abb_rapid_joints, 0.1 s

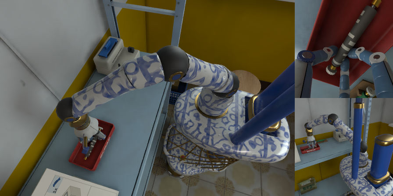R joints -37 44 -6 71 4 66 35, 531 311 21, -1 -1 -100, 100 -6 -1, 18, tips 0 -21 147, 11 10 145, -11 9 144. Torso joints 546. Base. Camera 235 469 715, 16 -49 -85, -96 -28 -2
MoveAbsJ [-36.9,43.7,-5.7,71.3,4.0,65.8,34.6], vmax, fine, tool0;
g_MoveTo 17.9;
Set_thumb [0.0,-21.1,146.8];
Set_index [11.5,9.8,144.6];
Set_middle [-11.5,9.1,144.1];
Set_torso [546.5];
Set_base [0.0,0.0,0.0];

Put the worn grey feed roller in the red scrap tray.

g_MoveTo 21.3;
Set_thumb [0.0,-23.1,146.8];
Set_index [13.4,10.2,144.5];
Set_middle [-13.2,9.7,143.9];
Set_base [0.1,0.0,0.0];
